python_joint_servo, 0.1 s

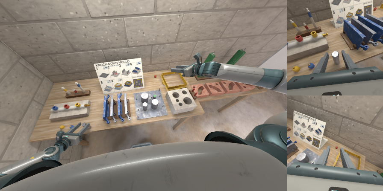R joints 66 74 -88 120 32 -29 -129, 641 -331 1118, 74 35 -58, 42 -91 0, 43. L joints -20 74 -44 121 -42 -34 -77, 393 405 888, 76 -16 -63, -21 -98 0, 56. Torso joints 906. Base. Head -9 57. Camera 122 -10 1617, 53 -8 -84, -15 -99 0
right.servo_j([1.150, 1.287, -1.529, 2.095, 0.562, -0.513, -2.247])
right.gripper.move(0.043)
left.servo_j([-0.353, 1.288, -0.760, 2.109, -0.738, -0.598, -1.352])
left.gripper.move(0.056)
torso.move(0.906)
base.move(0.000, 0.000, 0.000)
head.move(-0.152, 0.998)

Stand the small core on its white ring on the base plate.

left.servo_j([-0.352, 1.289, -0.760, 2.109, -0.736, -0.598, -1.352])
left.gripper.move(0.016)
head.move(-0.150, 0.997)
